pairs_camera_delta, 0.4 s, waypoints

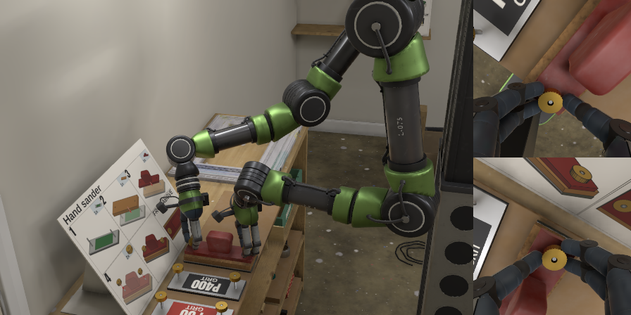R -111 215 1491, 3 89 45, -32 -42 85, 20, tips 0 -18 144, 12 18 146, -12 19 146. L 25 228 1455, 4 90 44, -31 -41 86, 20, tips 0 19 144, 12 -17 146, -12 -18 146. Base. Camera 1781, -3 -89 -45

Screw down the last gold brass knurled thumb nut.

R: position x=+0 y=-1 z=-2 rotation rx=-0.3 ry=+3.5 rz=+1.6 grip=-4 thumb thumb_x=+0 thumb_y=+4 thumb_z=-1 index index_x=+0 index_y=-3 index_z=-1 middle middle_x=+0 middle_y=-4 middle_z=-1 | L: position x=+0 y=-1 z=+0 rotation rx=+0.7 ry=+3.2 rz=+2.4 grip=-7 thumb thumb_x=+0 thumb_y=-5 thumb_z=-1 index index_x=+0 index_y=+4 index_z=-1 middle middle_x=+0 middle_y=+5 middle_z=-1
